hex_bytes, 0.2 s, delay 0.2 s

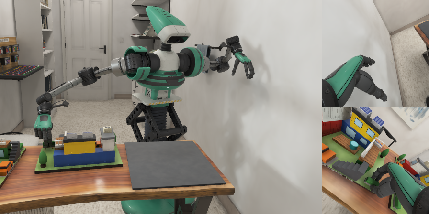R -514 531 1246, 4 100 -3, 28 -4 -96, 11, tips 15 33 124, 24 59 125, 6 59 126, -10 43 56, -22 41 51. L 485 211 1640, 0 100 -1, -56 0 83, 96, tips 15 12 123, 21 -106 124, 4 -106 125, -13 -107 122, -28 -104 102. Base. Camera 1336, 1 25 97, 100 -5 0

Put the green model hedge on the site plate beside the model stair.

7F97FC829800800800FFF800800800800800800800800800800800800800800800800800800800800800000800800800800800800800800800800800800800800800800800800
